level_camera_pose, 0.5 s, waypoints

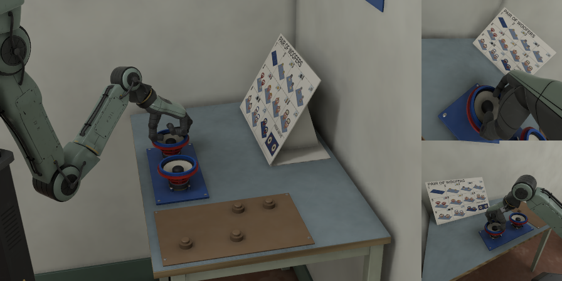R -164 930 1735, 0 100 0, 93 1 38, 26, tips 23 25 129, 22 88 131, 8 52 89, -13 48 80. Base. Camera 999, -2 48 88, 100 5 0
R459733684500600500593501538026t500500500i500500500m500500500r500500500 B500500500

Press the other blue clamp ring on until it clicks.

R459728684500600499593500537026t500499500i500500499m500500501
